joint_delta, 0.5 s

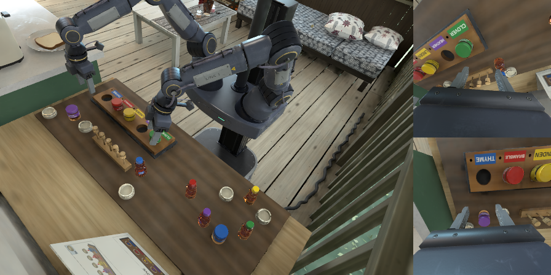R joints -2 40 -24 67 -5 71 -15, 560 -356 915, -1 0 -100, -1 100 0, 62. L joints -19 39 8 88 -28 48 7, 539 11 923, 24 -17 -96, 55 83 0, 62. Torso joints 447. Base. Camera 888 457 1577, -55 -35 -75, -66 74 13

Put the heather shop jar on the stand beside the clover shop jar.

R551669523265530559504500 L745430569513567499161500 B500500500
